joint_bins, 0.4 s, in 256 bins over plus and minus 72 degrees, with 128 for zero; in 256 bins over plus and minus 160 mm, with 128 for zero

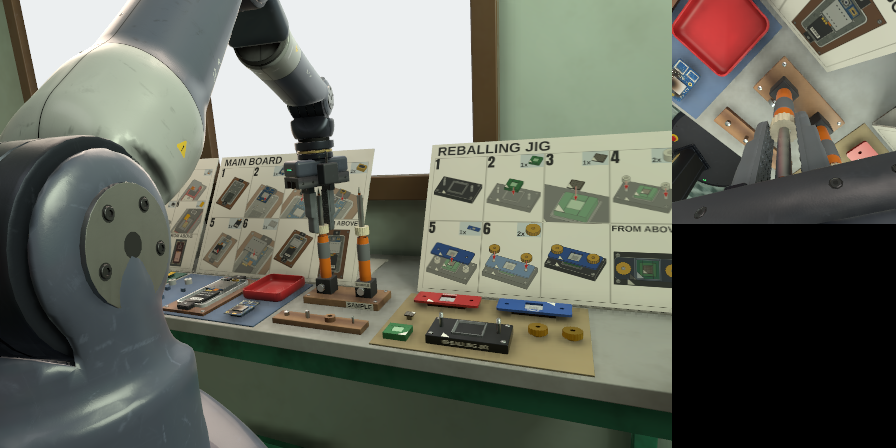R joints -38 56 51 0 74 -49, 534 365 144, 0 -1 -100, 100 -5 0, 23. Torso joints 489. Base. Camera 33 -290 313, 62 76 -20, 76 -64 -8

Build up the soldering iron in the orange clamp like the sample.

128 128 129 128 127 211 40 128 128 128 128
